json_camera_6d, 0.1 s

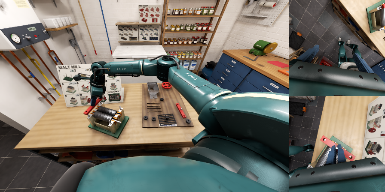R -287 38 537, -41 79 46, -44 -61 66, 7. L -372 138 131, 0 73 68, 85 -36 39, 110. Base. Head -32 43. Camera 558, 0 -73 -68
{"right": {"position": [-0.287, 0.038, 0.537], "rotation": [-0.799, -0.073, -0.597, -0.438, -0.609, 0.661], "gripper": 0.007}, "left": {"position": [-0.372, 0.138, 0.131], "rotation": [-0.529, -0.575, 0.624, 0.849, -0.359, 0.388], "gripper": 0.110}, "base": [0.000, 0.000, 0.000], "head": [-0.556, 0.749]}

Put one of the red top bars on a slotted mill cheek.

{"right": {"position": [-0.287, 0.041, 0.539], "rotation": [-0.799, -0.074, -0.597, -0.437, -0.610, 0.660], "gripper": 0.000}, "left": {"position": [-0.372, 0.138, 0.131], "rotation": [-0.529, -0.575, 0.624, 0.849, -0.359, 0.388], "gripper": 0.110}, "base": [0.000, 0.000, 0.000], "head": [-0.553, 0.748]}
